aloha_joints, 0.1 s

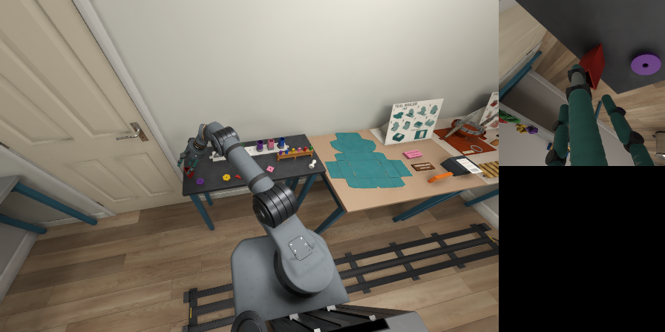R joints -19 -6 79 47 30 54 -16, 668 428 106, 2 57 -82, -5 -82 -57, 65. Torso joints 877. Base. Head -9 52. Camera 14 157 884, 61 -10 -79, -16 -99 0
[-0.328, -0.104, 1.374, 0.823, 0.532, 0.942, -0.277, 0.51, 0.877, 0.000, 0.000, 0.000, -0.163, 0.909]

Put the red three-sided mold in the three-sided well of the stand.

[-0.335, -0.100, 1.398, 0.782, 0.515, 0.953, -0.271, 0.51, 0.877, 0.000, 0.000, 0.000, -0.164, 0.909]
